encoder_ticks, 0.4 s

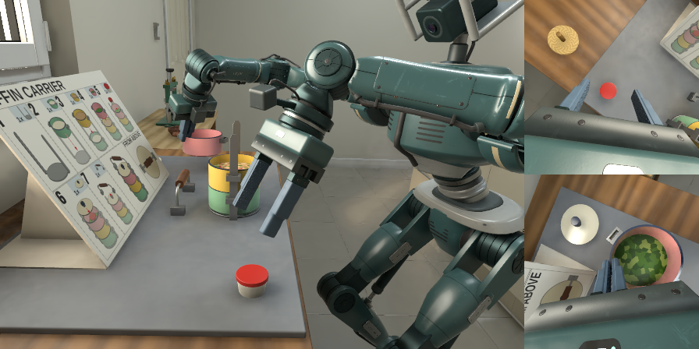R joints 99 30 -92 67 -110 103 106, 605 -294 111, 15 -44 -89, -95 -30 -1, 4. L joints 104 45 -92 90 -104 79 53, 601 244 137, 49 5 -87, 11 -99 0, 75. Torso joints 249. Base. Camera 754 647 349, -35 -87 -34, -93 36 4
3175,2393,998,2815,792,3218,3251,4,3226,2557,996,3075,869,2944,2650,75,249,0,0,2048

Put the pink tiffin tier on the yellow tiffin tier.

3254,2403,1013,2918,839,3230,3136,0,3227,2558,997,3076,870,2944,2650,75,249,0,0,2048
